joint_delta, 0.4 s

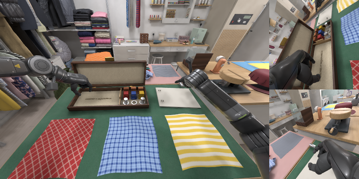R joints 69 48 -46 96 25 -83 121, 675 -350 911, 67 27 -69, 29 -95 -9, 22, tips 15 21 124, 15 73 125, 6 43 74, -10 40 66, -21 39 59. L joints -30 136 29 96 -39 32 136, 569 258 927, 15 10 -98, -57 82 -1, 26, tips 15 -19 124, 15 -75 125, 6 -43 74, -10 -40 66, -21 -39 59. Torso joints 179. Base. Head -3 30. Camera 170 -5 1270, 77 -4 -64, -5 -100 1

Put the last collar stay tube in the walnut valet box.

R567444457326437443498502t500499500i500501500m500500499r500500500l500500499 L502500500501500501500499t500500500i500500500m500500500r500499500l500500500 B500500500
